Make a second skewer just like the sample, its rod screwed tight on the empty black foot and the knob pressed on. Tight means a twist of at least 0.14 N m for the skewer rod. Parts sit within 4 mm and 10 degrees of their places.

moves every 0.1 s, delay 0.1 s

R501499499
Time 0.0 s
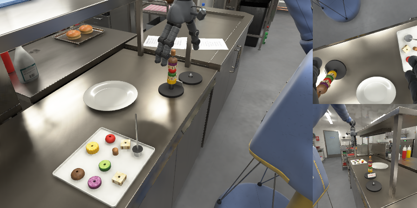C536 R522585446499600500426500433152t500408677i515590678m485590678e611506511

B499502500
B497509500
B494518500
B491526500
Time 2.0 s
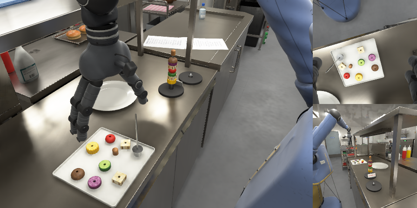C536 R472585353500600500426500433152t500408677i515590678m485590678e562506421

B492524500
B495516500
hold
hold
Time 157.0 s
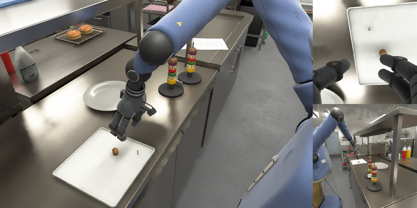C536 R472644404481597515441501419053t500461677i515537678m485537678e569516452

R479520478
R489519492
R497515500500500501500
R500506501
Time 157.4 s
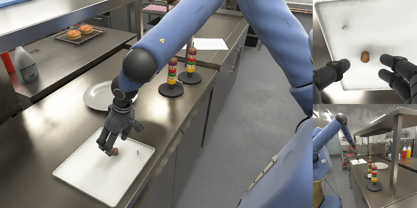C536 R466652400480597515441500419053t500461677i515537678m485537678e560521449

hold
hold
hold
R498506501t500509500i500491500m500492500
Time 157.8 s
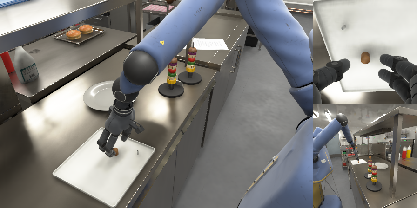C536 R466652400479597515441500419053t500462677i515537678m485537678e560521449

R496512503501500501500t500512500i500487500m500488500
R495514503t500512500i500488500m500488500
R496513501t500503499i500497499m500498499
R497512500t500506498i500495498m500496499e493508501
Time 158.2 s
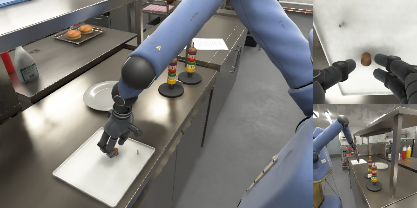C536 R464659401479596516441500419030t500473676i515525678m485527678e556525450

R498510500t500502500i500498500m500499500e494506501
R499506500t500505499i500496499m500496499e496505502
Rt500506498i500495499m500495499e498503502
Rt500499501i500500501m500498501
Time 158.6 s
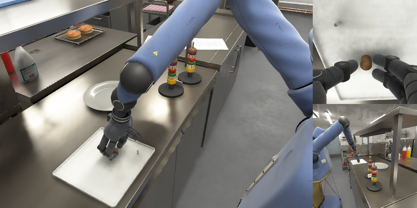C536 R463661402479596516441500419022t500478675i515521677m485523677e555526450

Rt500500501i500500501m500500501
Rt500500502i500499501m500499501
Rt500504500i500495500m500495500
Rt500504500
Rt500505500i500495500m500495500
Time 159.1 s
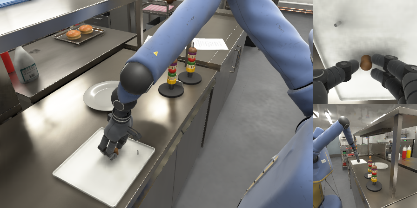C536 R463661402479596516441500419016t500480676i515518678m485519678e555526450

Rt500504500i500495500m500495500
Rt500499500i500500499m500495500
Rm500495500
Rm500495500
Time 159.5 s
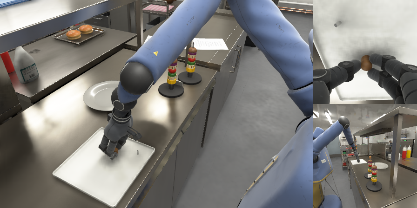C536 R463661402479596516441500419013t500480677i515518678m485514678e555526450

Rt500501500m500500499
Rt500505499i500498500m500499499
Rt500507498i500496500m500498499
R500497499t500505498i500496499
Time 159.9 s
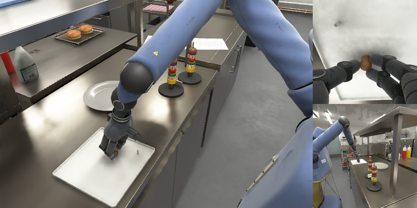C536 R463661402479596516441500419011t500482677i515518678m485513678e555526450

R501487499t500505498i500495498m500496499
R502476502
R509469512t500506498i500494498e524485507
R517466522m500496499e534482514
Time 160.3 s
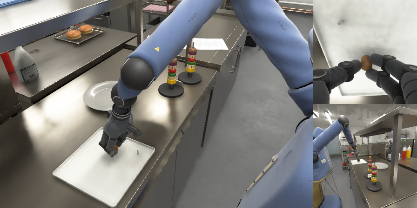C536 R465653404479596516441500419010t500482676i515517678m485512678e561522451

R525469531e540485522
R528474537i500494498e543488526
R530478540t500507497i500493498m500496498e544491527
R530477540t500508497e545492525
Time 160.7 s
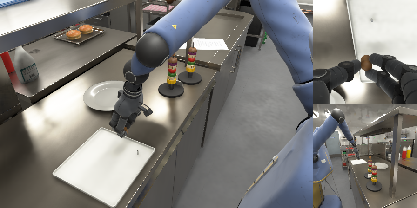C536 R475642417478596515441500419009t500483676i515517678m485512678e580516461

R530477539500501499500i500492498m500495498e546493523
R530477538e546494520
R529476538i500492497m500497499e546495518
R529477538e546497517
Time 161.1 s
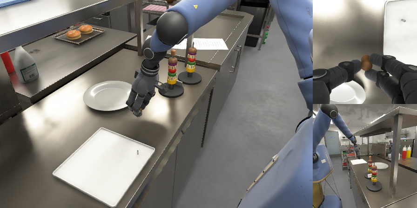C536 R490632436478596515441499420008t500483676i515517678m485511677e601513470

R529476538e547498515
R529476539e546499513
R530476539e545500512
R529477539501501500500e545501510
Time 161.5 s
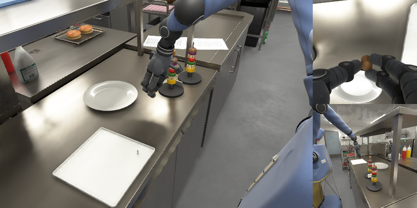C536 R504622454478596515441499420008t500483676i515517678m485511677e623512476

R529477538e543502508
R530477538e542503507
R529476539e540504505
R529476539e538505504
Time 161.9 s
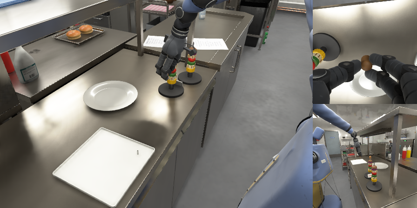C536 R515614469478596515440499420008t500483676i515517678m485511677e642513478

R528478540501501499500e535505503
R528480541e532506503
R526483543e529507504
R525485545e526508504
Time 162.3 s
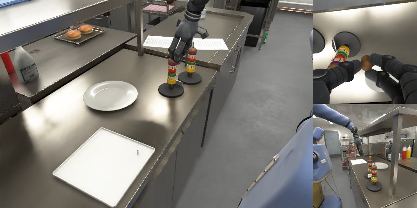C536 R528605487478596515440499420008t500483676i515517678m485511677e658516480

R523488547e522509504
R521490548e518509505
R519493549501501500500e514509506
R518496550e510509507
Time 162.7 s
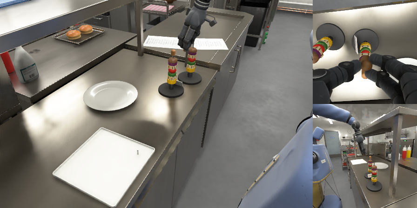C536 R538600507479597515440499420008t500483676i515517678m485511677e666520482

R517499551e507510507
R515500551i500491496e503509507
R514500549
R513499545
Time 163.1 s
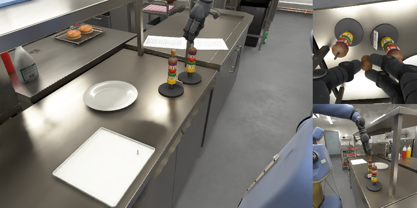C536 R547601532479597515439499421008t500483676i515517677m485511677e669523484

R510499534
R507499522502501499500
R503498509
R500498501501501500500
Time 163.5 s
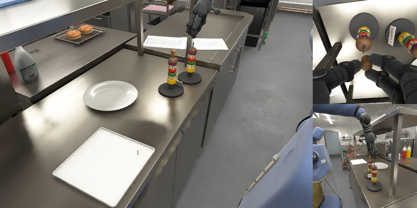C536 R551601543479597516439500421008t500483676i515516677m485511677e669525486

hold
hold
hold
hold
R499498498
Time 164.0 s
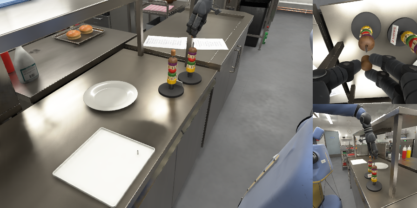C536 R551601544479596516438500421008t500483676i515516677m485511677e669525486

R499497498
hold
hold
hold
R502507497500500499500e499502502
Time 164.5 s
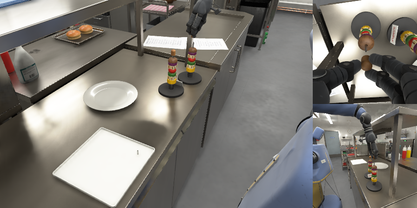C536 R550601543479596516438500421008t500483676i515516677m485511677e669525486

R503515497500500498500e499504503
R502515497
R502512498
R501510498
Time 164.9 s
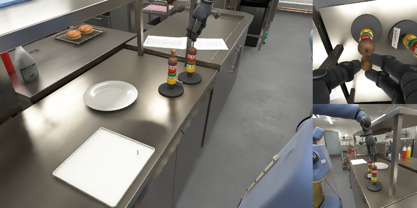C536 R551608543481597516438501421008t500483676i515516677m485511677e669527487

R500509498
R500509498
R500508498e501511509
Re501510509
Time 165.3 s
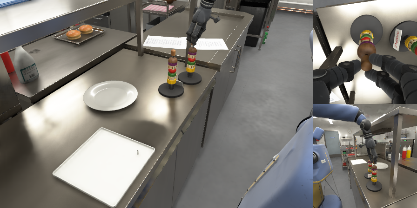C536 R551611543481597516438501421008t500483676i515516677m485510677e670529489

Rt500507498m500498500
R500501498e499507505
R500498498e499508506
R500496499e499505504
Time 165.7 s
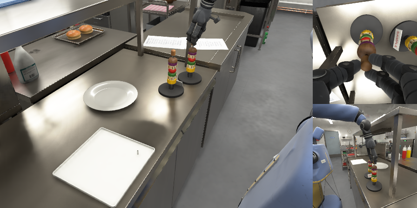C536 R551611543481597516438501421008t500483676i515516677m485511678e670531491

R500494498e499502502
R500494498
hold
hold
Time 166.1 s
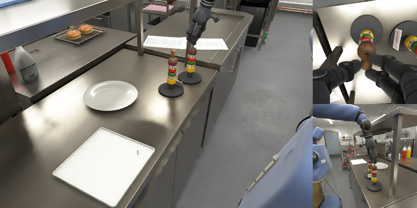C536 R551610543481597516438501421008t500483677i515516677m485511678e670531491

hold
R500497498t500506498i500493498
Rt500502499i500498499m500499499
Rt500499500i500501500m500501500
Rt500498500i500503500m500503500
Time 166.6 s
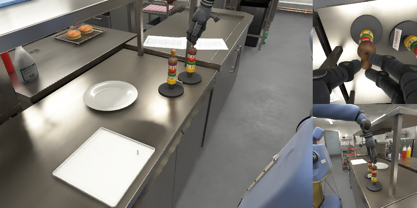C536 R551610543481597516438501421010t500482677i515517677m485511678e670531490

Rt500497500i500504500m500504500
Rt500496500i500505500m500505500
Rt500488500i500512501m500516500
Rt500484500i500517501m500521500
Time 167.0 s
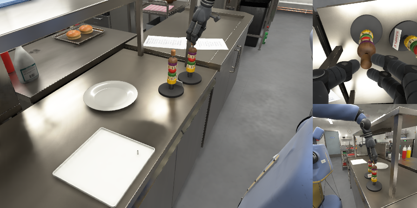C536 R551609543481597516438501421028t500474677i515526678m485522678e670531490

Ri500513501
Ri500507500
hold
hold
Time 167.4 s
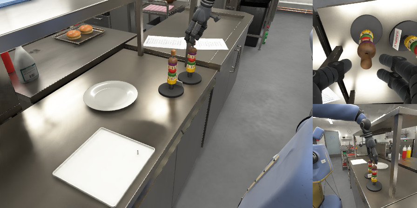C536 R551610543481597516438501421049t500464677i515536678m485535678e670531490

R501498497
R509497491
R519495484
R528493478
R532493474e533506493
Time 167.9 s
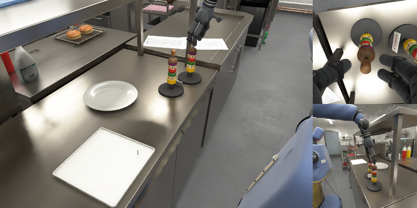C536 R557609539481597516438501421049t500463677i515536678m485535678e678533489

R527494478
R518495484
R508498492
R502499496
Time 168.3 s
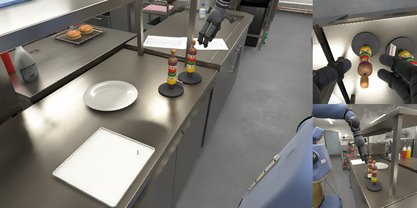C536 R567607531480597517438501421050t500463677i515536678m485535678e687534487

R500499498
hold
hold
hold
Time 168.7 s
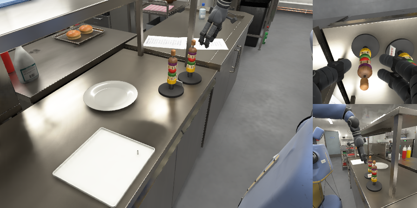C536 R567607531481597516438501421050t500463677i515536678m485535678e687534487

hold
hold
hold
hold
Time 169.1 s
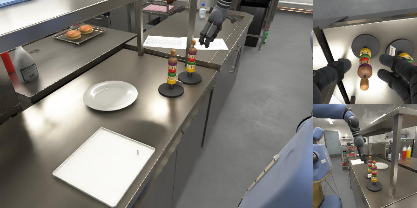C536 R567607531481597516438501421050t500463677i515536678m485535678e687534487

hold
hold
hold
hold
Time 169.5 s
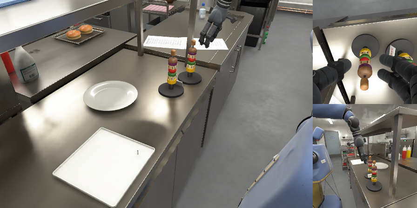C536 R567607531481597516438501421050t500463677i515536678m485535678e687534487

done
